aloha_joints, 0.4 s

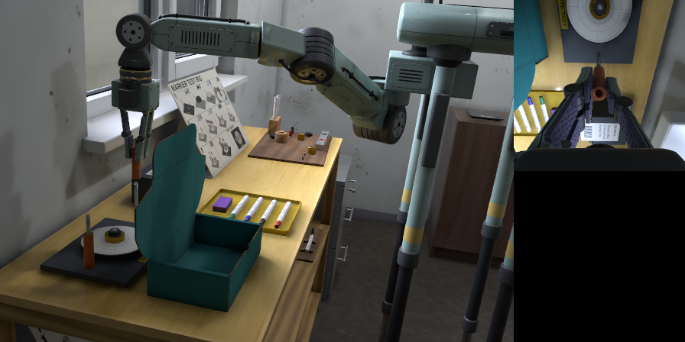R joints -66 121 114 54 -129 -91 -73, 716 416 194, 0 0 -100, 100 2 0, 16. Torso joints 618. Base. Camera 229 1382 521, 21 -92 -32, -97 -25 7
[-1.154, 2.115, 1.991, 0.944, -2.244, -1.589, -1.266, 0.13, 0.618, 0.000, 0.000, 0.000]

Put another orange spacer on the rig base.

[-1.160, 2.107, 1.988, 0.958, -2.237, -1.578, -1.272, 0.06, 0.618, 0.000, 0.000, 0.000]
